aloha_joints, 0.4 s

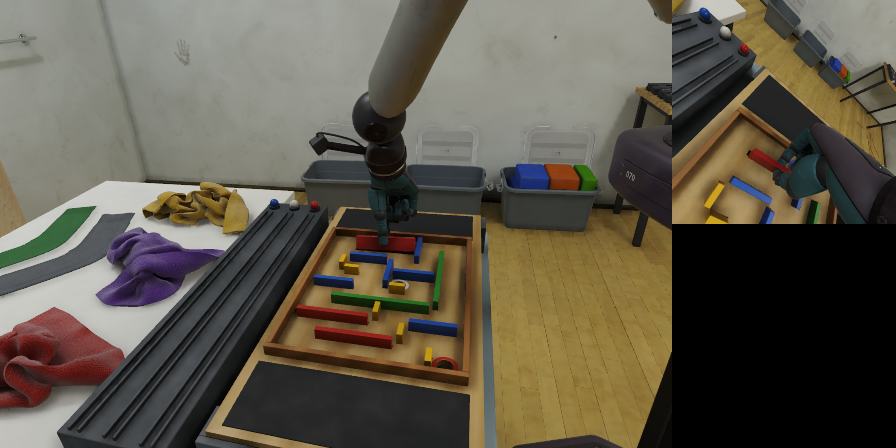R joints 5 53 -27 105 -3 28 92, 419 -243 90, 5 24 -97, -38 -89 -24, 0, tips 15 35 124, 16 54 126, 6 44 68, -10 41 61, -21 40 55. Torso joints 770. Base. Camera 561 451 481, -7 -89 -45, -99 11 -6
[0.085, 0.929, -0.471, 1.825, -0.059, 0.490, 1.610, 0.00, 0.015, 0.035, 0.124, 0.016, 0.054, 0.126, 0.006, 0.044, 0.068, -0.010, 0.041, 0.061, -0.021, 0.040, 0.055, 0.770, 0.000, 0.000, 0.000]

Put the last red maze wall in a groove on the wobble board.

[0.084, 0.948, -0.478, 1.816, -0.058, 0.482, 1.616, 0.00, 0.016, 0.040, 0.123, 0.017, 0.048, 0.123, 0.006, 0.044, 0.069, -0.010, 0.041, 0.061, -0.021, 0.040, 0.055, 0.770, 0.000, 0.000, 0.000]
